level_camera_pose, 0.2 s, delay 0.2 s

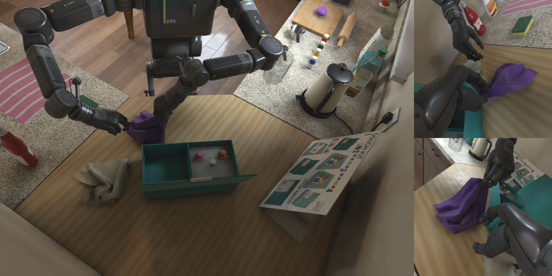R -232 871 562, 13 98 14, 99 -14 1, 46, tips 15 17 124, 24 77 125, 7 77 125, -10 40 66, -21 39 60. L -56 842 616, 0 100 0, 89 0 45, 0, tips 16 -43 122, 23 -58 124, 6 -56 124, -10 -43 56, -22 -42 51. Base. Camera 988, 10 85 52, 99 -12 0
R442718390513598514599486501046t500500500i500500500m500500500r500500500l500500500 L486711404500600500589500545000t500500500i500500500m500500500r500500500l500500500 B500500500

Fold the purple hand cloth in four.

R444716394530592527595475480047m500501500 L488700406500600500583500555000t503480490i498510496m499510495
